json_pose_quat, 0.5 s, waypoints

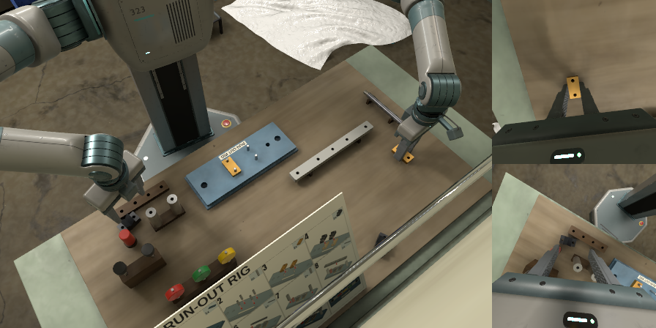R 471 -266 121, -14 -7 -99, -50 86 1, 74. L 627 458 27, 0 0 -100, 20 -98 0, 27. Base. Camera 959 -162 977, -46 20 -87, 45 89 -4
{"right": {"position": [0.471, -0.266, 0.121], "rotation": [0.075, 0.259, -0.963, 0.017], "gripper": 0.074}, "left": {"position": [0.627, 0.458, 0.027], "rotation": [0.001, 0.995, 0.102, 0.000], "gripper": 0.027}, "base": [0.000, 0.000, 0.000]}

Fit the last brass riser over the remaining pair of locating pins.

{"right": {"position": [0.474, -0.293, 0.082], "rotation": [0.082, 0.207, -0.975, 0.018]}, "left": {"rotation": [0.000, 0.995, 0.102, 0.001], "gripper": 0.018}}
